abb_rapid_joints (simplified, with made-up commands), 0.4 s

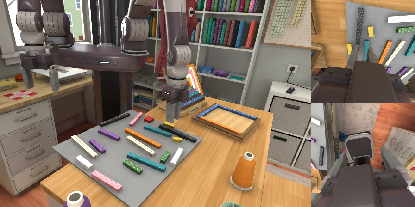R joints -18 12 29 117 0 23 18, 332 -104 861, 0 0 -100, 0 -100 0, 94. L joints 37 29 31 102 -2 18 24, 323 393 790, -1 0 -100, 86 -51 -1, 26. Torso joints 639. Base. Camera 967 407 1130, -90 -11 -41, -15 99 5
T_ROB_R: MoveAbsJ [-17.9,12.0,29.2,116.7,-0.2,22.6,18.1], v10, fine, tool0;
T_ROB_R: g_MoveTo 94.0;
T_ROB_L: MoveAbsJ [37.3,29.0,31.0,102.4,-1.5,18.5,23.5], v10, fine, tool0;
T_ROB_L: g_MoveTo 25.9;
Set_torso [639.1];
Set_base [0.0,0.0,0.0];

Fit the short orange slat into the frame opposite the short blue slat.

T_ROB_R: MoveAbsJ [-17.9,11.9,29.2,116.8,-0.1,22.6,18.0], v10, fine, tool0;
T_ROB_L: MoveAbsJ [22.2,31.7,32.9,101.4,2.2,14.7,36.7], v300, fine, tool0;
Set_base [-0.2,0.1,0.0];
